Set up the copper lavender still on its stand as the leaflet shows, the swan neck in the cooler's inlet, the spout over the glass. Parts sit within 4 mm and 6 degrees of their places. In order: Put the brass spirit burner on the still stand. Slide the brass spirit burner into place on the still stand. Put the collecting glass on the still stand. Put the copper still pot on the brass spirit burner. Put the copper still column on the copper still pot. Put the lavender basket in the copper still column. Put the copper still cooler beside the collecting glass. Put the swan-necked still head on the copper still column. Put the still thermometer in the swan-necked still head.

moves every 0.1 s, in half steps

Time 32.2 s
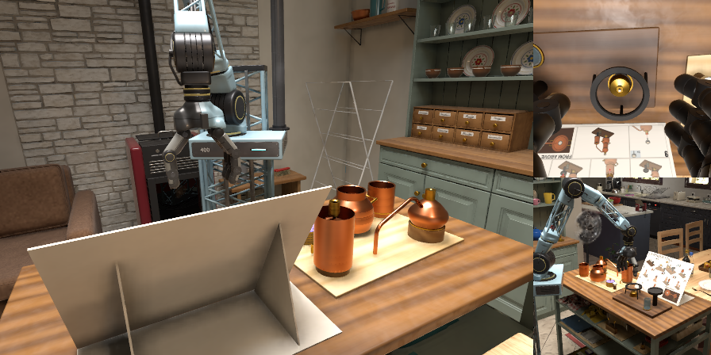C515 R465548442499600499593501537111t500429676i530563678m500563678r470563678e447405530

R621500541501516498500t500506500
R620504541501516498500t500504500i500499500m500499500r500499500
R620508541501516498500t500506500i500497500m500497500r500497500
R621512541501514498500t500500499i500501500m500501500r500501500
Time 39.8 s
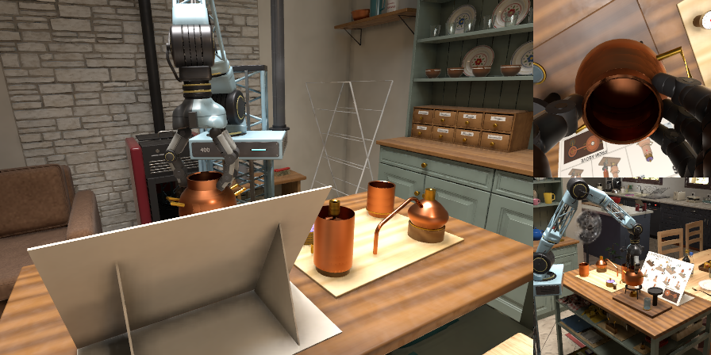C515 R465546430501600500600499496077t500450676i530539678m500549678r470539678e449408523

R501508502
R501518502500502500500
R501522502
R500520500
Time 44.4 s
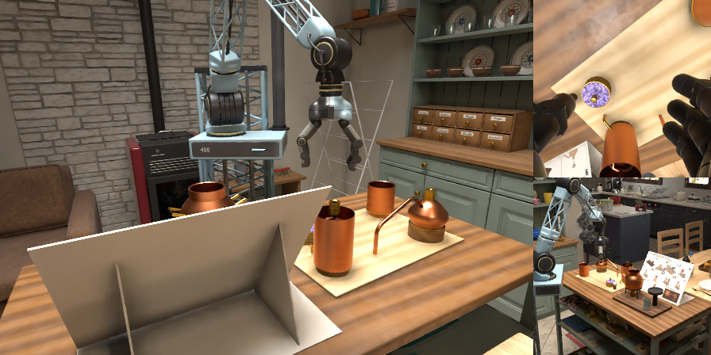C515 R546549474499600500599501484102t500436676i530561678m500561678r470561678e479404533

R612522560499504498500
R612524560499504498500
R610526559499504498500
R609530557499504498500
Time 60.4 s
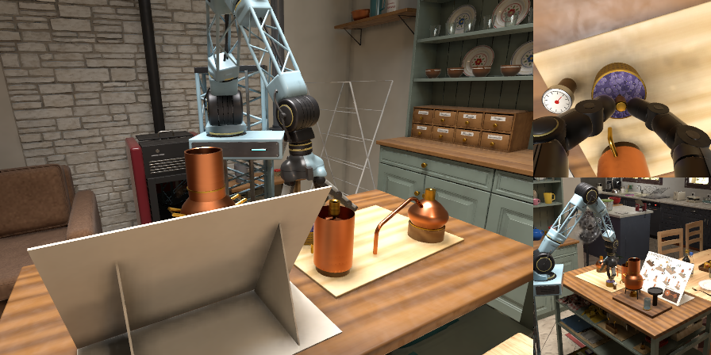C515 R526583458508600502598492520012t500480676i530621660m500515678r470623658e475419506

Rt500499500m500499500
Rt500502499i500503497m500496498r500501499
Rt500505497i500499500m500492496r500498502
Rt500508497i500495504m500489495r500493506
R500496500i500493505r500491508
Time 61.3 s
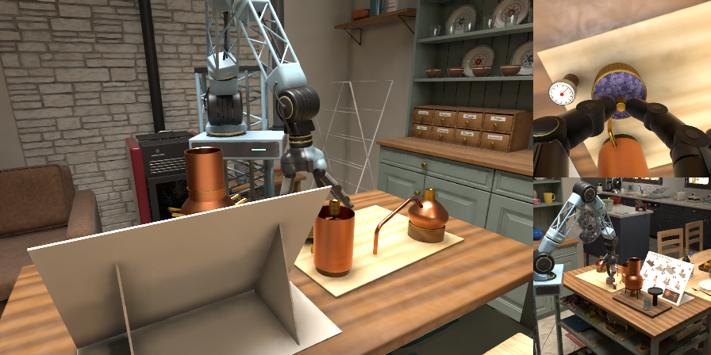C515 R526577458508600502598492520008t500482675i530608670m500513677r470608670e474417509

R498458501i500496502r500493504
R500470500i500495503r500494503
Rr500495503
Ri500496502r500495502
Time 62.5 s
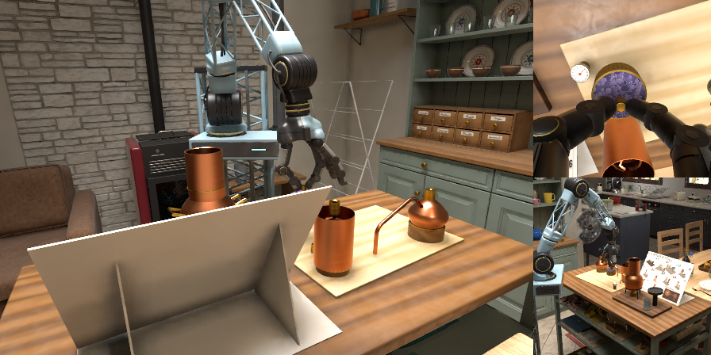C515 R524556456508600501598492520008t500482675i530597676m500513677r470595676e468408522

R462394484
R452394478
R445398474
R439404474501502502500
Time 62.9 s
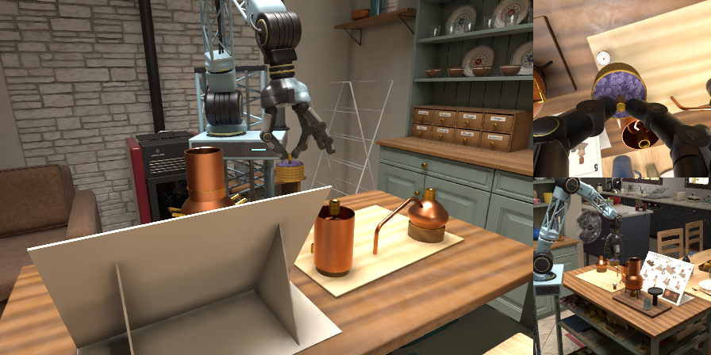C515 R513534452509600501598491520008t500482675i530597676m500513677r470595676e463402536

R432406471
R429410468
R423416463
R419422462500502500500
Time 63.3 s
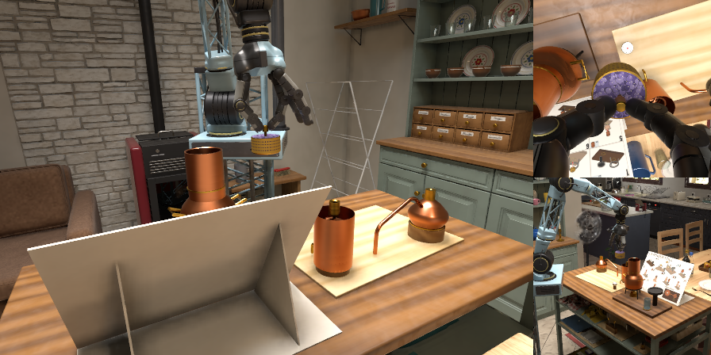C515 R498515445508600500598492519008t500482675i530597676m500513677r470595676e459399544

R413428462
R406436460501502502500
R405450456
R409466457
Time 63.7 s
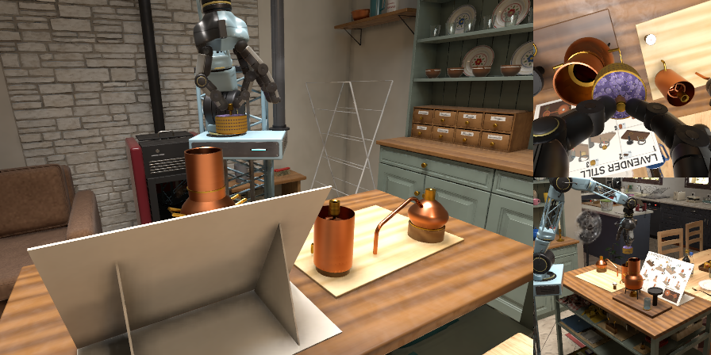C515 R481504437508600500598492518008t500482675i530597676m500513677r470595676e455398546

R417484463501502502500
R434504473
R455520479
R474530489
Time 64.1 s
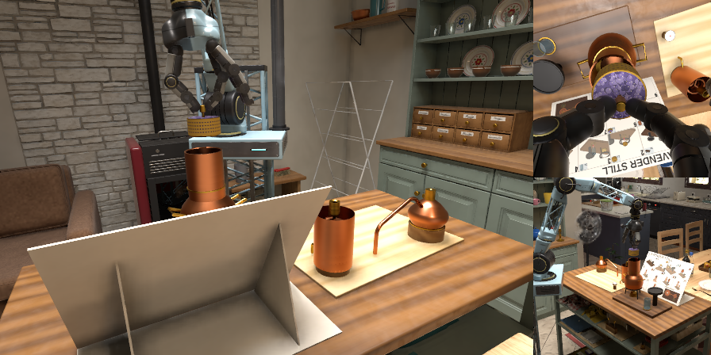C515 R466504430508600501598492517008t500482675i530597676m500513677r470595676e451400541

R488526495
R498514501
hold
hold
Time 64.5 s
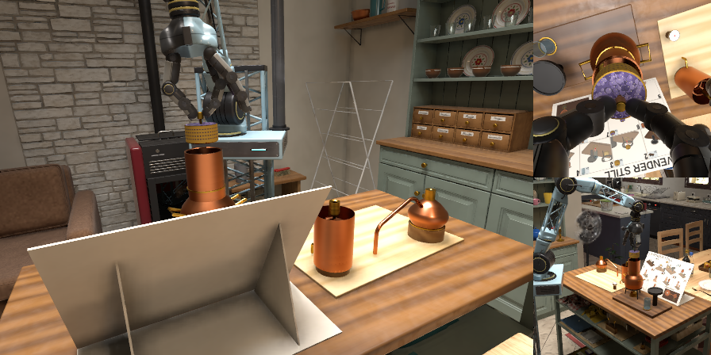C515 R465507430507600501598493517008t500482675i530597676m500513677r470595676e451401539

hold
R499518498
R499536496502500499500
R499548496
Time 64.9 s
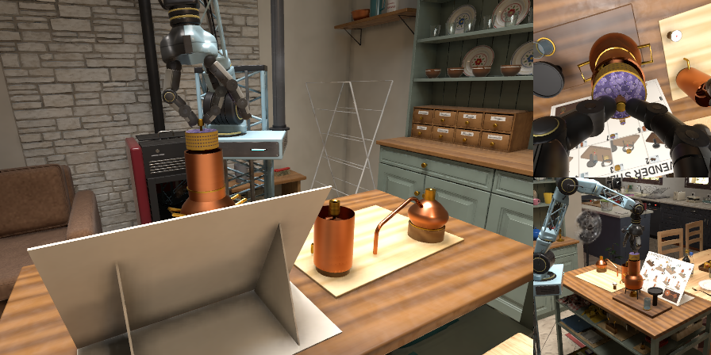C515 R465511430508600501598492517008t500482675i530597676m500513677r470595676e450401538

R499550498502500499500
R501550502
R501550502
R498546501
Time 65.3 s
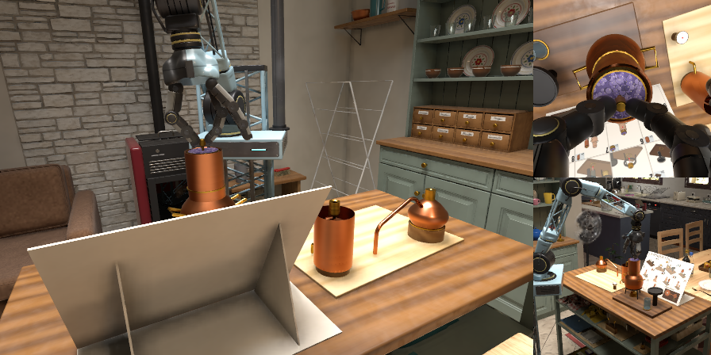C515 R465523430508600502598492517008t500482675i530597676m500513677r470595676e449403533

R499540502
R498530501
R500522500
hold
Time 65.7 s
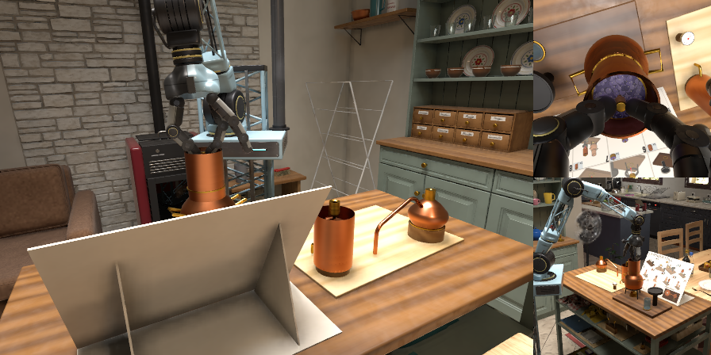C515 R465529430508600502598492517008t500482675i530597676m500513677r470595676e448405530

hold
hold
R500500500
Rt500506498m500493497
Rt500502499m500498499
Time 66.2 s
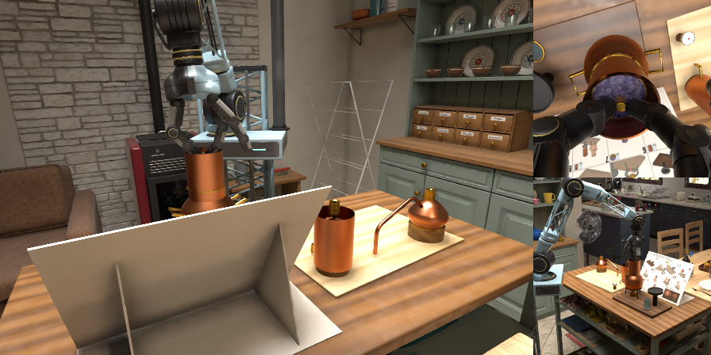C515 R465529430508600502598492517009t500482675i530597676m500514677r470595676e448405530

Rt500499500m500501500
R500496500
R500492500
hold
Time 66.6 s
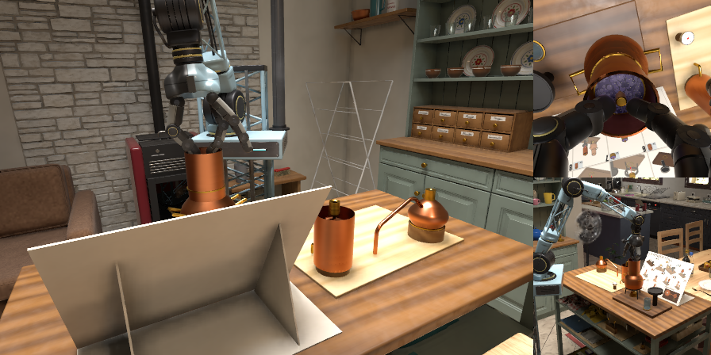C515 R465529430508600502598492517011t500481676i530597676m500515678r470595676e448405530

Ri500513493m500501500r500513493
Ri500520488m500502500r500520489
Ri500520487r500520488
R500498500i500514489r500516489
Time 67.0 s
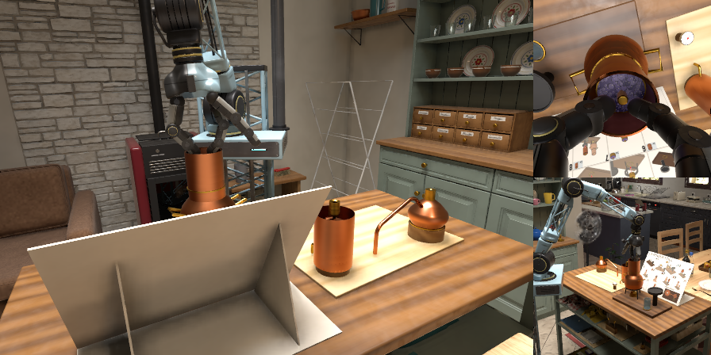C515 R465528430508600502598492517013t500481676i530617664m500517678r470615665e448405530

R502488499r500511492
R509478495t500497500i500505496m500503500
R527480486500502500500t500494500i500503497m500506500r500503497
R549488474500506500500t500491500m500509500r500502498
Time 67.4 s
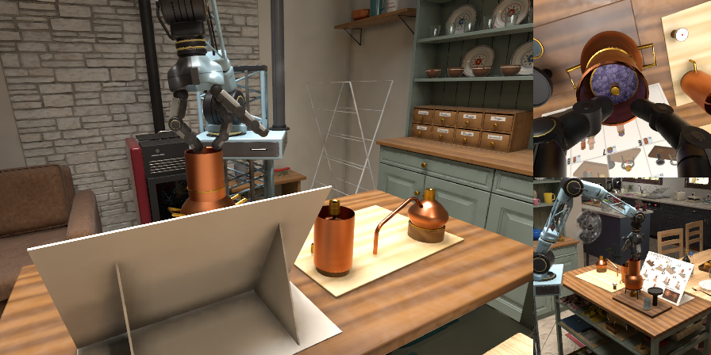C515 R469525428508600502598492516020t500477676i530618662m500521678r470622660e449404530

R574492461501512502500t500489500i500505496m500511500r500503497
R595494455501520504500t500488500i500507494m500512500r500504496
R610498455501528504500t500488500m500512500
R619506456501532504500t500488500i500505496m500511500
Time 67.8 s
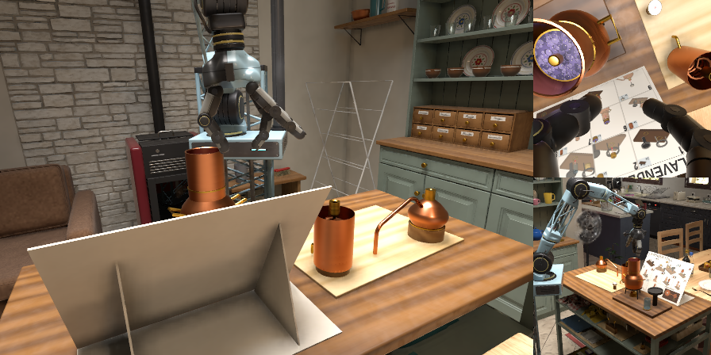C515 R486524420506600502600494502044t500465676i530622659m500533678r470622660e455408522

R621516466501536504500t500488500m500511500r500503497
R623526478499538504500t500488500m500511500
R619540496499538502500t500488500m500512500
R613554510499536502500t500488500m500512500e569520479
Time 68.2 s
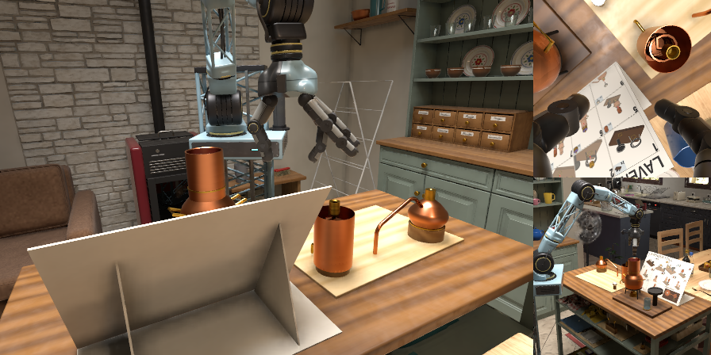C515 R512529415503600501597498475071t500452676i530625657m500547678r470621660e468414512

R605566518499534502500t500488500m500512500
R598574524499532502500t500488500m500511500r500503497
R579576522499524502500t500488500m500511500
R557574517499518502500m500507500
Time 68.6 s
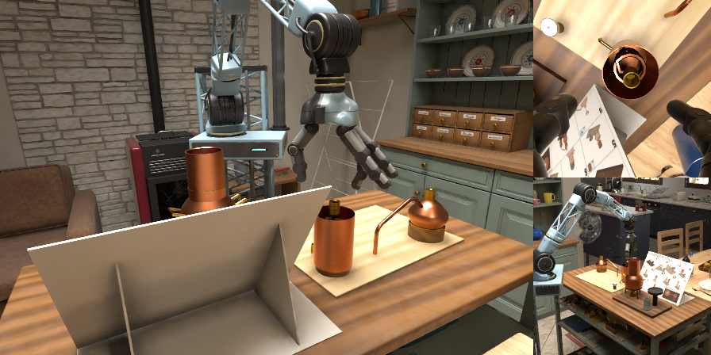C515 R534546420500600501588501452103t500436676i530625657m500562678r470620661e482419507

R532562510498510501500r500503497
R514544506t500498500
R502522501r500503497
Rr500503497
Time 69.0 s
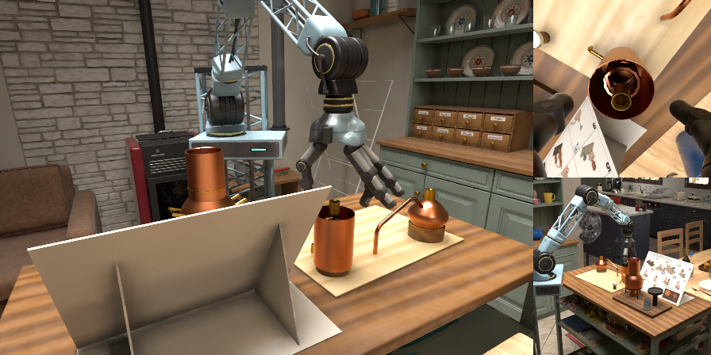C515 R537555421500600500586500449107t500434676i530625657m500564678r470618662e486423504

Rr500503497
Rr500507494
hold
Rr500508493
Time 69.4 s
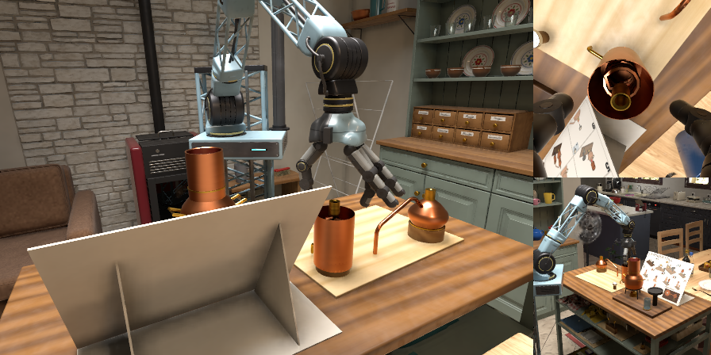C515 R537554421500600500586500449107t500434676i530625657m500564678r470623658e486423504

Rt500498501i500498502m500502501r500502498
Rt500491502i500490508m500508502r500492507
Rt500483502i500480515m500517502r500479515
Rt500480500i500473517m500516500r500473517
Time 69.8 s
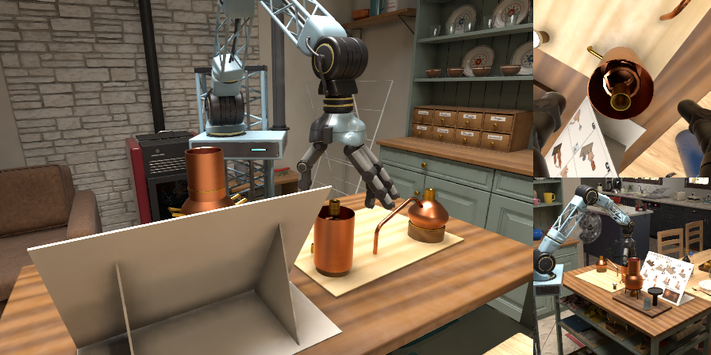C515 R537554421500600500586500449133t500421678i530611668m500578680r470611668e486423504

Rt500482498i500476513m500516498r500480512
Ri500484507m500510498r500485507
Ri500493503
Rt500498499
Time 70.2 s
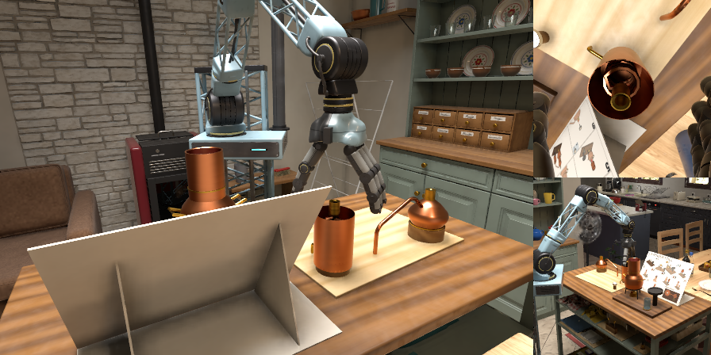C515 R537554421500600500586500449152t500407676i530591678m500590678r470591678e486423504

hold
R501508502t500503500i500495500m500496500r500496500
R499524502t500507500i500492500m500492500r500492500
R499542502t500510500i500490500m500490500r500490500
R500552500t500510500i500491500m500490500r500490500
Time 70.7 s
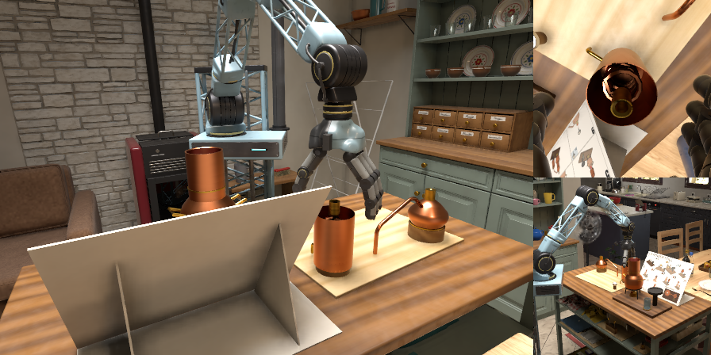C515 R537559421500600500586500449144t500414676i530582678m500582678r470583678e487424503

R500550500t500509500i500490500m500490500r500490500
R500538500t500508500i500490500m500490500r500490500
R501520502t500507500i500490500m500490500r500490500
R501508502t500507499i500489500m500489500r500490500
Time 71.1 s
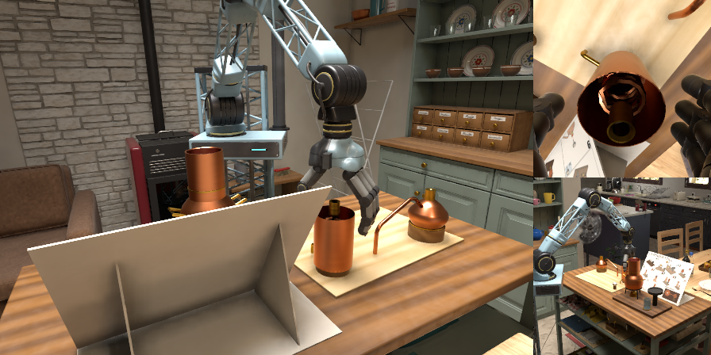C515 R537567421500600500586500449124t500424677i530571678m500570678r470571678e488428499

Rt500507499i500490500m500495500r500490500
Rt500508500i500496500m500495500r500495500
Rt500508500i500496500m500495500r500495500
Rt500509500i500494500m500492500r500493500
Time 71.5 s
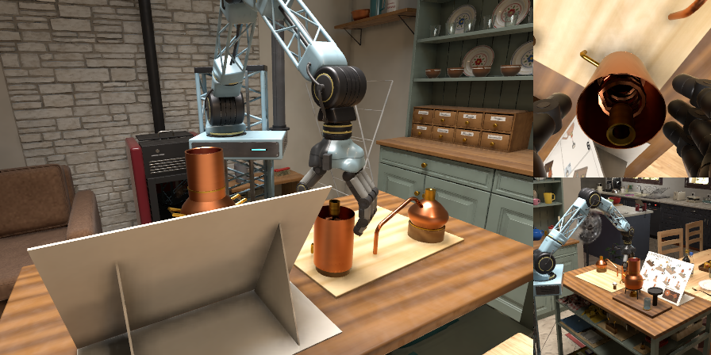C515 R537568421500600500586500449107t500432676i530562678m500562678r470562678e488428499

Rt500510500i500490500m500490500r500491500
Rt500509500i500489500m500489500r500489500
Rt500508500i500489500m500489500r500489500
Rt500508500i500489500m500501500r500489500
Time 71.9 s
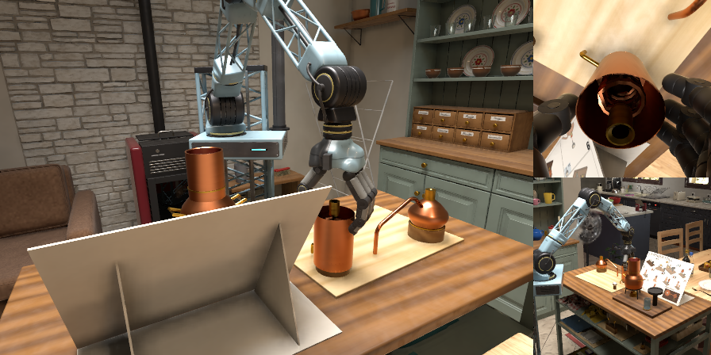C515 R537568421500600500586500449087t500442676i530549678m500552678r470549678e488428499

Rt500495500i500488500r500489500
Rt500501500i500499500m500497500r500499500
Rt500512499i500498499m500491499r500497499
Rt500524498i500495499m500486499r500493499
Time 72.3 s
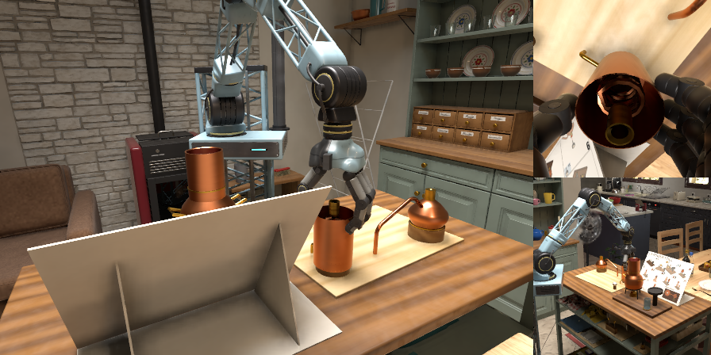C515 R537568421500600500586500449086t500443676i530543678m500552678r470543678e488428499

R498498501t500525497i500491498m500486499r500491498
R500488500t500527496i500488498m500482498r500487498
R500478500m500481498r500486498
R500460500
